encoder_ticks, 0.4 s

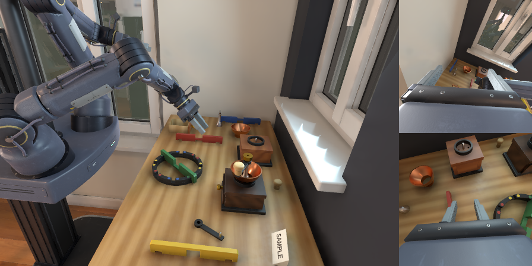R joints -31 75 33 77 81 -72 112, 518 179 93, 67 -11 -74, -16 -99 0, 40. L joints 91 -52 -8 145 74 82 83, 251 343 376, 96 15 -24, 21 -95 24, 110. Torso joints 515. Base. Camera 584 -686 529, -8 88 -47, 99 11 3
1693,2906,2418,2925,2974,1225,3320,40,3078,1458,1960,3693,2891,2977,2989,110,515,0,0,2048

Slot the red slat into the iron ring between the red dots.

1659,2948,2427,2836,2959,1273,3219,40,3078,1458,1960,3693,2891,2977,2989,110,515,0,0,2048
